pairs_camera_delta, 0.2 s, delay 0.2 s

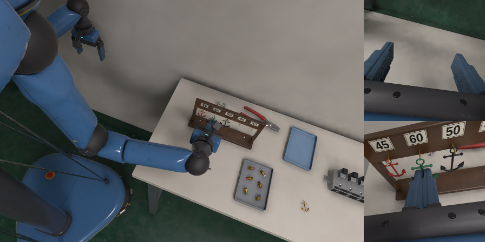R 108 13 934, 28 -49 82, 93 36 -11, 2. L -389 -290 1094, -10 51 85, -95 -31 7, 94. Base. Camera 898, 10 -51 -85

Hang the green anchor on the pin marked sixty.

R: position x=+5 y=-10 z=+6 grip=-2 | L: position x=+0 y=+0 z=+0 | base forward=+0 left=+0 turn_left=+0.0
